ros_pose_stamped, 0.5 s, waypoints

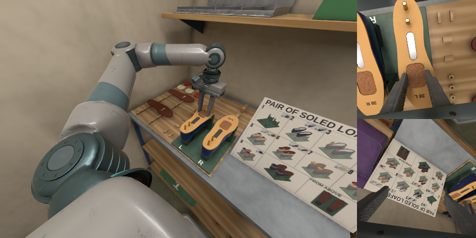R 414 -219 387, 48 26 -84, -47 88 0, 128. L 537 276 152, 0 0 -100, 0 100 0, 39. Base. Camera 115 56 540, 53 49 -69, 68 -73 0
right_pose: {position: {x: 0.4139, y: -0.2191, z: 0.3872}, orientation: {x: -0.232, y: 0.931, z: 0.069, w: 0.275}}
right_gripper: {position: 0.1280}
left_pose: {position: {x: 0.5368, y: 0.2756, z: 0.1518}, orientation: {x: 0.000, y: 1.000, z: 0.002, w: 0.000}}
left_gripper: {position: 0.0391}
base: {forward: 0.0000, left: 0.0000, turn_left: 0.000}

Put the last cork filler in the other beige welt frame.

right_pose: {position: {x: 0.4140, y: -0.2194, z: 0.3872}, orientation: {x: -0.232, y: 0.931, z: 0.069, w: 0.275}}
left_pose: {position: {x: 0.5369, y: 0.2755, z: 0.1519}, orientation: {x: 0.000, y: 1.000, z: 0.002, w: 0.000}}
left_gripper: {position: 0.0541}
base: {forward: 0.0000, left: 0.0002, turn_left: 0.000}
